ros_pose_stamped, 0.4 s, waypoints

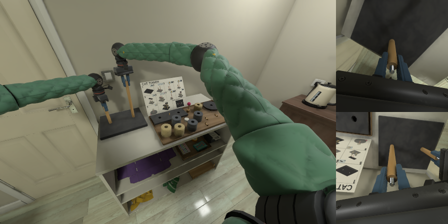R 964 -52 1174, 0 0 -100, -39 92 0, 21. L 951 127 1020, 0 0 -100, -91 -42 0, 21. Base. Head -22 34. Camera 150 -33 1467, 76 -31 -57, -38 -93 1
right_pose: {position: {x: 0.9640, y: -0.0517, z: 1.1744}, orientation: {x: 0.196, y: -0.981, z: -0.001, w: 0.000}}
right_gripper: {position: 0.0207}
left_pose: {position: {x: 0.9508, y: 0.1274, z: 1.0205}, orientation: {x: 0.844, y: -0.537, z: -0.002, w: 0.000}}
left_gripper: {position: 0.0205}
base: {forward: 0.0000, left: 0.0000, turn_left: 0.000}
head: {pan: -0.388, tilt: 0.595}

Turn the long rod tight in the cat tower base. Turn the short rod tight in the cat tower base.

right_pose: {position: {x: 0.9641, y: -0.0512, z: 1.1748}, orientation: {x: -0.196, y: -0.981, z: -0.001, w: 0.000}}
right_gripper: {position: 0.0005}
left_pose: {position: {x: 0.9505, y: 0.1274, z: 1.0197}, orientation: {x: 0.575, y: -0.818, z: -0.002, w: 0.000}}
left_gripper: {position: 0.0005}
base: {forward: 0.0000, left: 0.0001, turn_left: 0.000}
head: {pan: -0.386, tilt: 0.595}
